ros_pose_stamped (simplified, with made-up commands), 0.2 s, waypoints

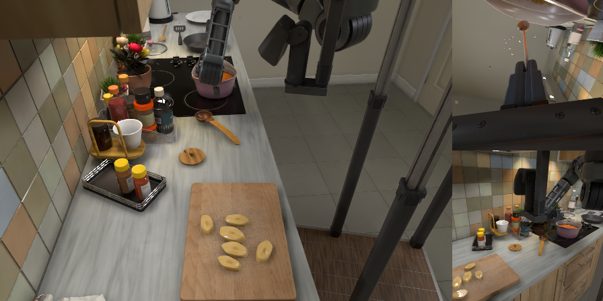R 734 -229 1083, 21 -95 -21, 87 28 -40, 4. Camera 460 970 1604, 14 -78 -62, -98 -17 0
pose: {position: {x: 0.7337, y: -0.2293, z: 1.0828}, orientation: {x: 0.350, y: 0.695, z: -0.485, w: 0.398}}
gripper: {position: 0.0036}

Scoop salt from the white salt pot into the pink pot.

pose: {position: {x: 0.7238, y: -0.2304, z: 1.0818}, orientation: {x: 0.429, y: 0.639, z: -0.442, w: 0.462}}
gripper: {position: 0.0000}
